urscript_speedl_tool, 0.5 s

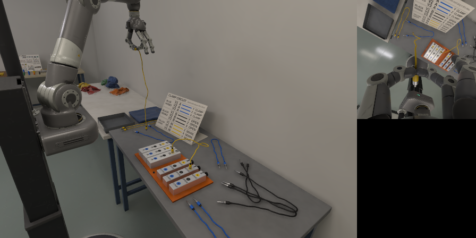R -248 121 1287, 2 100 2, 88 0 -48, 0, tips 0 -13 158, 30 94 176, 0 8 161, -30 94 176. Base. Camera 1619, 1 41 91, 100 -3 0

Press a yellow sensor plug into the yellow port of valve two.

speedl(in_tool([-0.122, 0.086, 0.140, 0.02, -0.15, 0.24]), a=5)
rq_move(255)
set_thumb([0.000, 0.000, 0.000])
set_index([0.000, 0.000, 0.000])
set_middle([0.000, 0.000, 0.000])
set_ring([0.000, 0.000, 0.000])
set_base([0.000, 0.000, 0.000])
